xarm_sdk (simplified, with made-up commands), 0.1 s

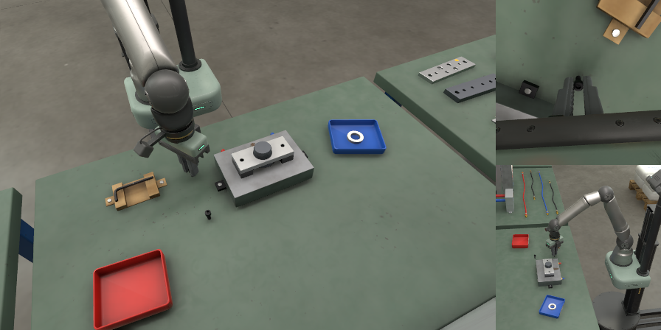R 519 1 892, 0 0 -100, -84 -54 0, 12. Camera 990 -27 1443, -59 22 -77, 39 92 -4
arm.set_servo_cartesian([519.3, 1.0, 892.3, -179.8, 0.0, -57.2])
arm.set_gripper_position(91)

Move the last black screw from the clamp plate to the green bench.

arm.set_servo_cartesian([519.4, 1.0, 890.2, -179.9, 0.0, -57.7])
arm.set_gripper_position(0)
